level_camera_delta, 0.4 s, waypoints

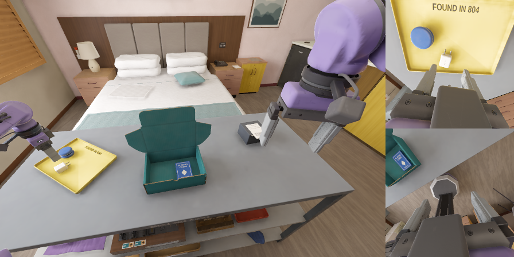R 210 226 228, 0 100 0, 98 0 -18, 94. L -603 491 414, 1 100 0, 84 -1 -54, 58. Base. Camera 1421, 0 64 77, 100 0 0

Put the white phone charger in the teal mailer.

R500500500 L479501505501503502500 B500500500
